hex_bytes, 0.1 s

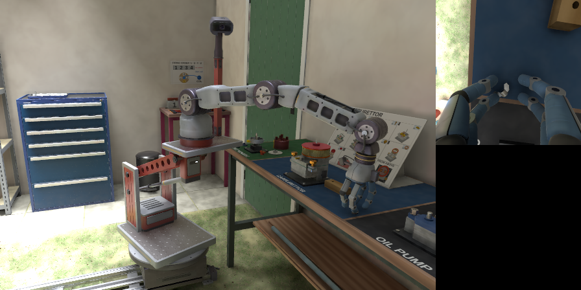R 453 447 981, -4 100 8, 86 0 51, 34, tips 19 -25 147, 18 25 147, -18 25 147, -18 -25 147. Base. Camera 473, 0 25 97, 100 -1 0

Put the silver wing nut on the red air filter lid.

8008017F9800800800BB6800800800800800800800800800800800800800800800
